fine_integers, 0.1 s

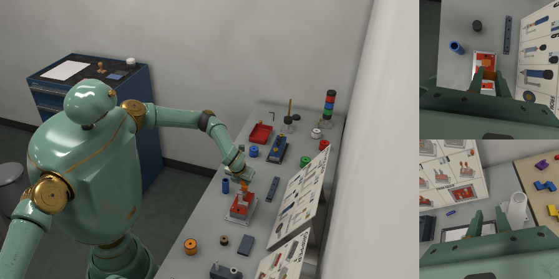R 506 -354 158, 74 -1 -67, -1 -100 1, 29. L 508 296 176, 7 44 -90, 99 -15 0, 25. Base. Camera 796 -718 1157, -32 74 -59, 93 37 -4
50636,-35449,15757,28606,-42,12707,2913,50755,29557,17599,-21274,-18201,-5000,2548,0,0,0

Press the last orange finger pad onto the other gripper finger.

50634,-35496,15738,28608,-46,12709,2913,50726,29121,17540,-21183,-18283,-4981,0,-1,-16,0
